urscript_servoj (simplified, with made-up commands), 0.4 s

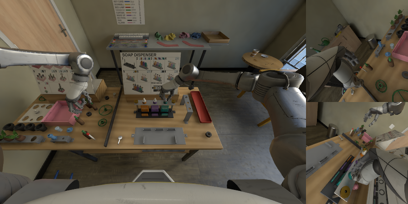R joints 69 50 -84 80 -53 51 107, 598 -88 158, -3 5 -100, -10 99 5, 6, tips 16 37 135, 26 57 136, 7 60 135, -11 47 60. L joints 90 73 -106 95 -70 100 8, 476 382 242, -1 -1 -100, 91 -41 0, 55, tips 13 -15 134, 25 -87 136, 7 -87 135, -11 -44 71. Torso joints 794. Base. Head 0 50. Camera 133 1 688, 64 0 -77, 0 -100 0
right: servoj([1.2042, 0.8744, -1.4636, 1.4002, -0.9169, 0.8823, 1.8704])
right: rq_move(241)
right: set_thumb([0.016, 0.037, 0.135])
right: set_index([0.026, 0.057, 0.136])
right: set_middle([0.007, 0.060, 0.135])
right: set_ring([-0.011, 0.047, 0.060])
left: servoj([1.5667, 1.2719, -1.8468, 1.6537, -1.2296, 1.7466, 0.1441])
left: rq_move(119)
left: set_thumb([0.013, -0.015, 0.134])
left: set_index([0.025, -0.087, 0.136])
left: set_middle([0.007, -0.087, 0.135])
left: set_ring([-0.011, -0.044, 0.071])
set_torso([0.794])
set_base([0.000, 0.000, 0.0000])
set_head([0.0008, 0.8736])

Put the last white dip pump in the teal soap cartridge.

right: servoj([1.2202, 0.8846, -1.4607, 1.4133, -0.9146, 0.8908, 1.8861])
right: rq_move(211)
right: set_thumb([0.015, 0.029, 0.134])
right: set_index([0.027, 0.068, 0.135])
right: set_middle([0.007, 0.069, 0.135])
right: set_ring([-0.011, 0.046, 0.063])
left: servoj([1.4921, 1.1821, -1.9240, 1.6813, -1.5823, 1.5830, -0.2164])
left: rq_move(109)
left: set_thumb([0.013, -0.013, 0.134])
left: set_index([0.025, -0.089, 0.136])
left: set_middle([0.007, -0.089, 0.135])
set_torso([0.793])
set_base([0.000, 0.000, 0.0002])
set_head([0.0024, 0.8732])
